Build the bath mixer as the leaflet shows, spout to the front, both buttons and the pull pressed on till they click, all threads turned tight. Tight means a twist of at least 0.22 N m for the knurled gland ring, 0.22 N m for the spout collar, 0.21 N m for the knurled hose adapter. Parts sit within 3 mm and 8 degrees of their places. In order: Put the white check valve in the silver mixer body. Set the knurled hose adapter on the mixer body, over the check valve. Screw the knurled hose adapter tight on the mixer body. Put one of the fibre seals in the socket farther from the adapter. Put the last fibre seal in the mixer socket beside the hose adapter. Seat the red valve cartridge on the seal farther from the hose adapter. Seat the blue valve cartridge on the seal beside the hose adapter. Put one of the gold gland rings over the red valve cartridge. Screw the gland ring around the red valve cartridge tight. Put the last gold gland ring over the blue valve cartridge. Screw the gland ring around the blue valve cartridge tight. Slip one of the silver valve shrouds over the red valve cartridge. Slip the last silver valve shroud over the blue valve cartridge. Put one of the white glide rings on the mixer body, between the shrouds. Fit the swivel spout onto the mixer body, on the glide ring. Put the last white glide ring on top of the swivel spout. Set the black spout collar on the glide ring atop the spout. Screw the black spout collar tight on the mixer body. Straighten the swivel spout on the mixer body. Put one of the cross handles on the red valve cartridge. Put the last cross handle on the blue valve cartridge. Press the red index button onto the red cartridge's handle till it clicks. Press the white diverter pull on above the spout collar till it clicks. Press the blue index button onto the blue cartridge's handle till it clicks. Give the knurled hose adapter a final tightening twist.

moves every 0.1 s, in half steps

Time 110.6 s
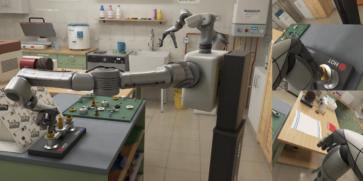C517 R558561730500600499414500551104t509490633i525612635m507613635r489613631e653553736 L413628508501600499435500424000t522453587i519451634m507453580r489457571e477568491

L500512500
hold
Li499497501
L501500498i499496501
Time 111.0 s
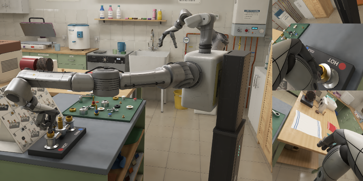C517 R558561730500600499414500551104t509490633i525612635m507613635r489613631e653553736 L413630508501600500435500424000t522453587i519451634m507453580r489457571e477568491

L501484498
L501464498i499496501
L503452499i499495502
L504454500i499497501
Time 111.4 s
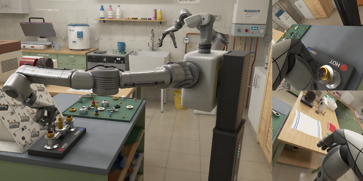C517 R557561730500600499414501551104t509490633i525612635m507613635r489613631e653553736 L412624508501600500435500424000t522452587i519448634m507453580r489457571e478566491

L504472500i500499500
Li500502499
L502498501
Li500502500
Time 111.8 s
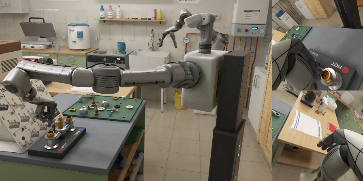C517 R558561730500600499414501551104t509490633i525612635m507613635r489613631e653553736 L412620508501600500435500424000t522452587i519448634m507453580r489457571e478565491

L503496499i500502500
L503480499
L504464500i500499500
L504460500
